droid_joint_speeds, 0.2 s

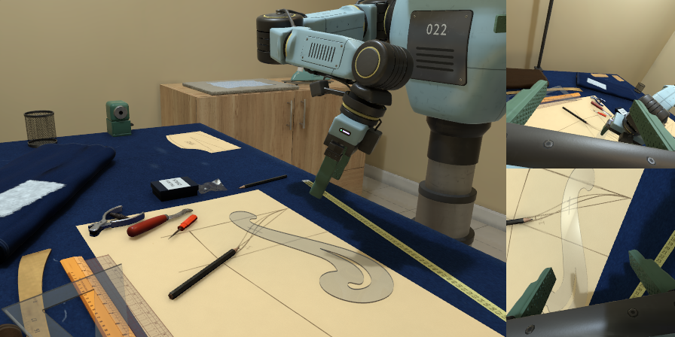R joints 83 -2 -95 91 -107 102 149, 390 41 109, 19 -28 -94, -83 -55 -1, 97. L joints -1 37 43 138 -85 67 -9, 366 316 360, 77 -63 -7, -62 -77 14, 110. Torso joints 296. Camera 879 607 364, -49 -82 -31, -86 51 2

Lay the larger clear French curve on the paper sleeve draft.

[0.45, 0.31, -0.15, 0.85, 0.34, -0.18, 0.02, 0.03, 0.02, 0.02, 0.00, -0.01, 0.00, 0.00, 0.02, 0.00, -0.007]
